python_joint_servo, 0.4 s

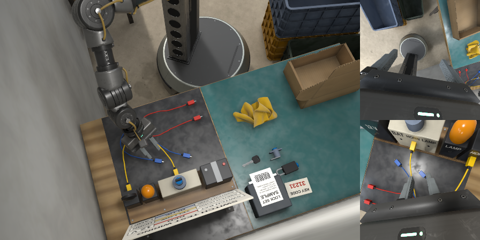R joints 68 133 -115 94 -17 17 -96, 65 -792 94, 46 -20 -86, -40 -92 0, 32. L joints 151 -7 -118 104 -35 50 -149, 384 -44 371, 0 0 -100, 0 -100 0, 110. Torso joints 725. Base. Camera 309 -1034 1301, -15 30 -94, 94 34 -4
right.servo_j([1.189, 2.313, -1.999, 1.634, -0.303, 0.305, -1.677])
right.gripper.move(0.032)
left.servo_j([2.640, -0.123, -2.063, 1.816, -0.619, 0.873, -2.599])
left.gripper.move(0.110)
torso.move(0.725)
base.move(0.000, 0.000, 0.000)

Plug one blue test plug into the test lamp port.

right.servo_j([1.196, 2.317, -2.111, 1.544, -0.231, 0.477, -1.860])
